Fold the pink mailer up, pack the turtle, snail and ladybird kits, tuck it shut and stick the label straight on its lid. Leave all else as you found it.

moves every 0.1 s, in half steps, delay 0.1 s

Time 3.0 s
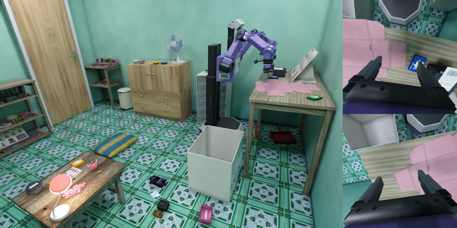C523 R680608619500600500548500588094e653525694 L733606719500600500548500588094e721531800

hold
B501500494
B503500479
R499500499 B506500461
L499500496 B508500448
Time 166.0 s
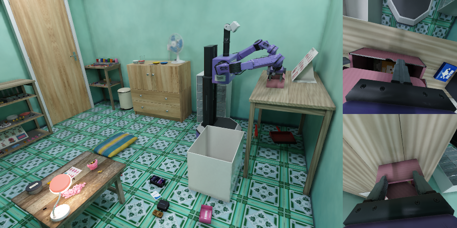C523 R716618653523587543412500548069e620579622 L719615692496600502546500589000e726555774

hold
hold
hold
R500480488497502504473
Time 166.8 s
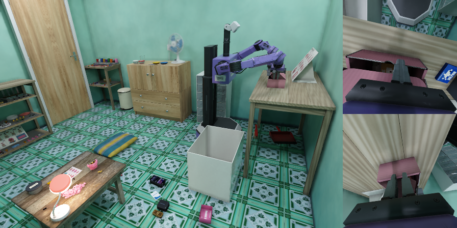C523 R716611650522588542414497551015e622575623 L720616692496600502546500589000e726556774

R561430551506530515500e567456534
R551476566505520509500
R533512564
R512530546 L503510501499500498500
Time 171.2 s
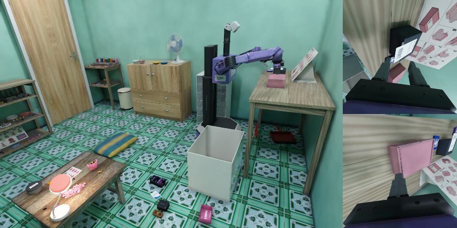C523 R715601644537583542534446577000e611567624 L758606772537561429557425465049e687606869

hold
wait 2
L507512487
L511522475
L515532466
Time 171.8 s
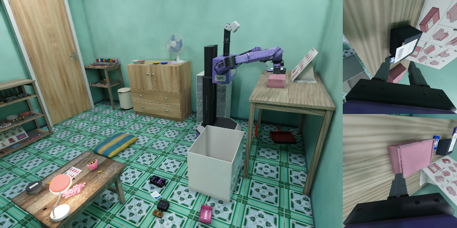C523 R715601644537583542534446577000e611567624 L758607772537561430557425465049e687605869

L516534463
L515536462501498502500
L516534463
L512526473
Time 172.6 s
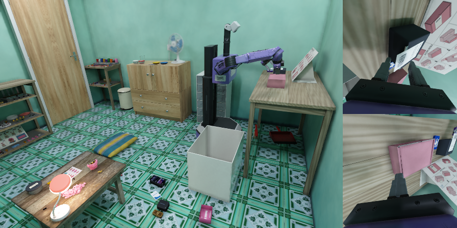C523 R715601644537583542534446577000e611567624 L762615763537562430558426465049e694601868

L500500500500500500460
L500500500500500500460
L500500500500500500460
hold
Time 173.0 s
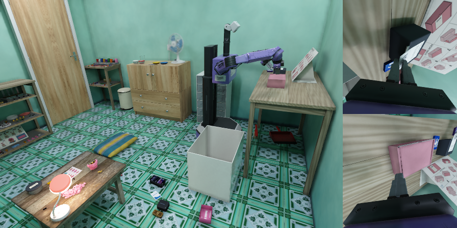C523 R714601644537583542534446577000e611567624 L762614763537561430557425466006e694601868

hold
hold
L503508498
L507494496
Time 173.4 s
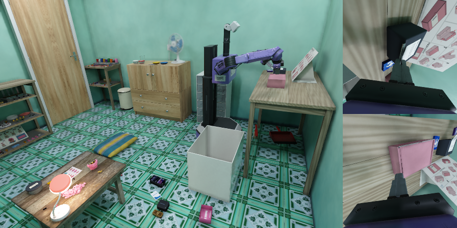C523 R714601644537583542534446577000e611567624 L762613763538559429555424466004e693602868

L512476493
L517458490
L523430485
L531398478
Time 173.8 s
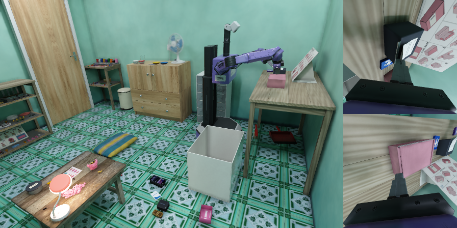C523 R715601644537583542534446577000e611567624 L763609762537561430557426465000e696600867

L520396459
L496412431
L469440403
L452466385499498498500
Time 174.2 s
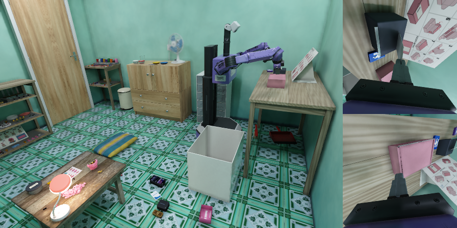C523 R715601644537583542534446577000e611567624 L766594755536562430558426465000e707593862

L442482377
L438490374
L436494373500498500500
L436494373e565434408
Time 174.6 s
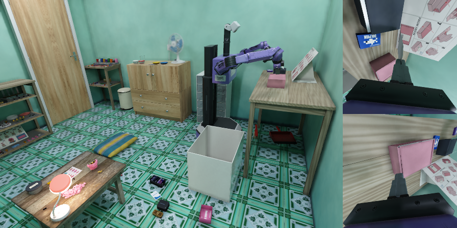C523 R715601644537583542534446577000e611567624 L757590735537562431558426465000e718583853

L435494371e562434399
L437494370497498499500
L438494372497498499500
L436496373
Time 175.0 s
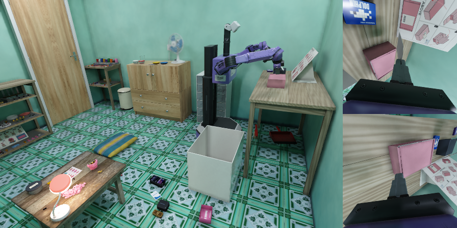C523 R715601644537583542534446577000e611567624 L747590715538562431558426466000e728572838

L436494373e525438369
L436494373500498500500e515444363
L438494372e504450360
L437494372e492454360
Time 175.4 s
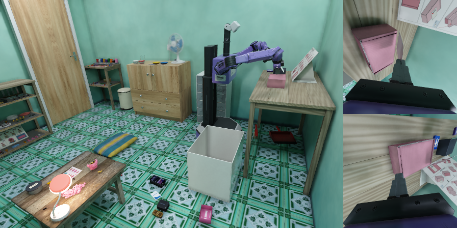C523 R715601644537583542534446577000e611567624 L737589695539562432559426467000e733561817

L443502385e487466374
L454518409e489480398
L468526440e492494433
Le498500464
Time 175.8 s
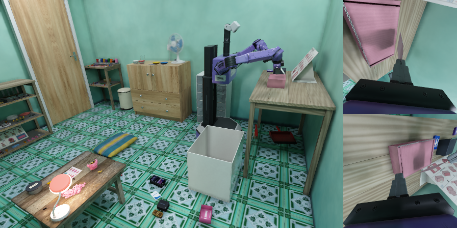C523 R715601644537583542534446577000e611567624 L728590677539562432559426467000e731555796

hold
hold
L500500500
hold
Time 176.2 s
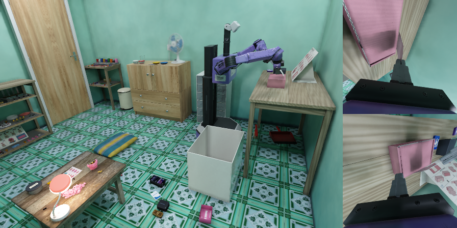C523 R715601644537583542534446577000e611567624 L727592674539562432559426467000e731555792

L502502499500498500500
L502516499
L500530500
L500542500
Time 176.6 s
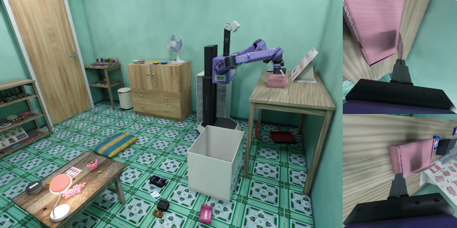C523 R715601644537583542534446577000e611567624 L727593674540562432559426467000e731555792

L498546501
L490546506
L479546512e508516498
L474544515
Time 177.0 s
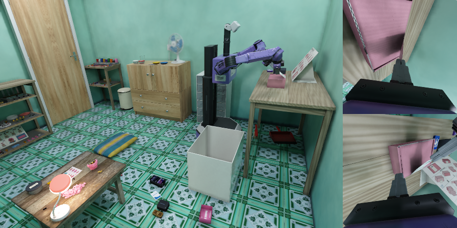C523 R715601644537583542534446577000e611567624 L726600675540562432559426468000e732556791

R505502504 L474544515
R532510524 L477544513
R563520547e560490510 L481544511
R590528566e585486517 L487544510
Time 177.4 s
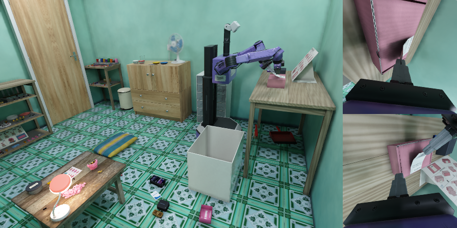C523 R717602646537583542534446577000e612567625 L722607677540561432559426468000e733558790

R602530576e598488523 L492538507
R606532578e603492529 L496526505
R603532577
R595536571
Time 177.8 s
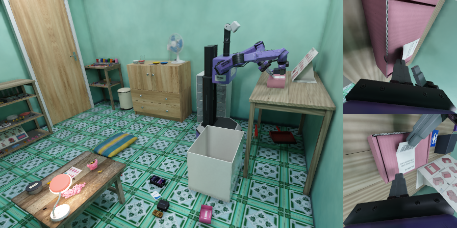C523 R733607657536583542534446577000e627565628 L721612678540561432558425468000e733560789

R582538560
R555538540
R530534520 L498508501502500503514
R511524508 L502504499
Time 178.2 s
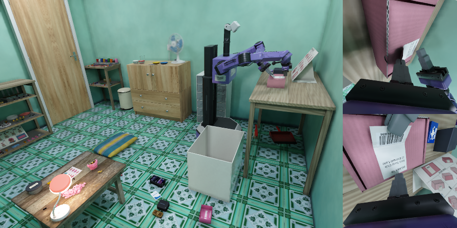C523 R744613666536583542534446577000e641565633 L721612678541560431558425468000e733560789

L507494496
L509490495
L502494499
L479496512501500502500
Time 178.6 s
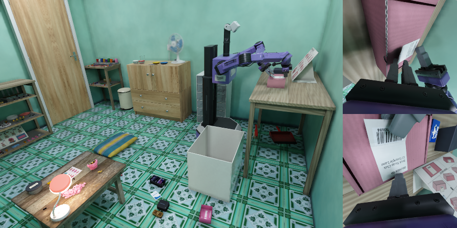C523 R745615666537583542534446577000e642566633 L722612677540561432559426468015e733560790

L456498527505496504493
L446510542519484514500e479466487
L450528551533472525488e472462470
L467544544539466533500e475472464
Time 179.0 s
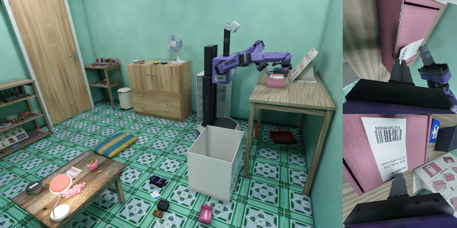C523 R745615666537583542534446577000e642566633 L715612682540566437563430467000e732557789

R497504504 L485552534537468537500e485490465
R485506511 L504552516526476534500e503514477
R471506518 L519546501513488527500
R460506523 L519532494505494518500
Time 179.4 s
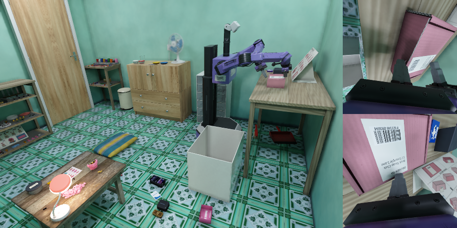C523 R744614667537583542534446577000e641566633 L713620686535583457580449467000e729555784

R453508526 L513518495500498509500
R451508527e462496485
R451508527e462498485
R449508528e463498487
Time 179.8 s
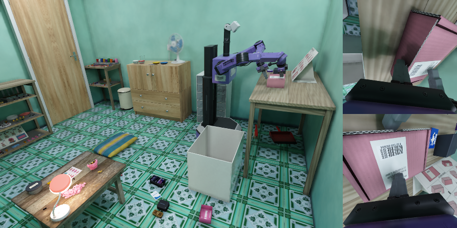C523 R738615671538583542534446577000e636564631 L715623686530585458583455468000e731558784

R449508528e464496488
R449508528e465496490
R449508528e466496492
R448508529e466496492
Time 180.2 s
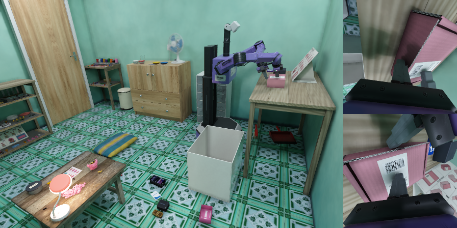C523 R730615675538583542533446577000e630563629 L715623686530585458583455468000e731558784

R451508527e468498493
R463508521
hold
hold
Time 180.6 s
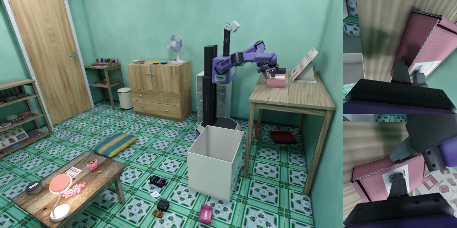C523 R724615678538583542533446577000e624563628 L715623686530585458583455468000e731558784

hold
hold
hold
R490472494 L498468505
R483438486 L494436515
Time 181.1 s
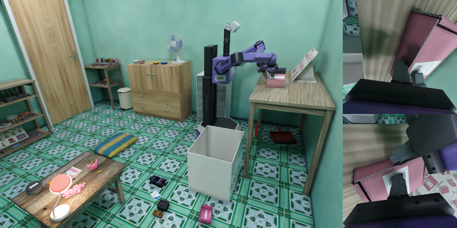C523 R723615679537583542533446577000e624563628 L715623686530585458583455468000e731558784

R475414468 L499410531e490466547
R466408452 L504408548e494472563
R461416439 L515416563e497480577
R459422431500500500540 L523422570500500500540e497486584
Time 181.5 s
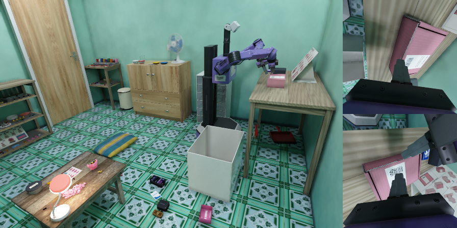C523 R719603674537583542534446577000e619560628 L715610691531585457583454468000e730554790

R457426428500500500540 L527424572501500502540e494490588
R454426427498500501540 L526424575500500500540e492496587
R454426427499500503521 L527426577502500499529e491498586
R458430429 L527430572502500499500
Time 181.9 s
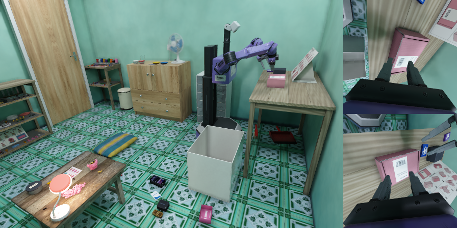C523 R713593664537583542534446577049e611561627 L719599701530585457583455468040e729552804

R469448449 L520450553
R482472469500500500500 L510472531
R493490488
hold
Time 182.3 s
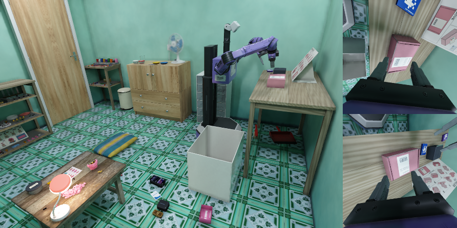C523 R707583655537583542534446577060e607561627 L722590710530585457583454468060e728552814

hold
hold
hold
hold
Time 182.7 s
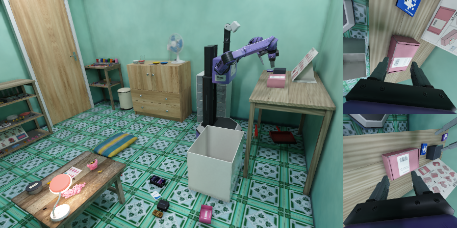C523 R707583654537583542534446577060e607561627 L722590711531585458583454468060e728552814

hold
hold
hold
hold
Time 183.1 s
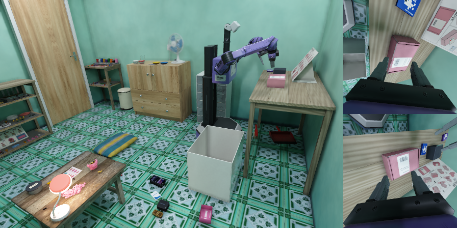C523 R707583654537583542534446577060e607561627 L722590711531585458583454468060e728552814

done
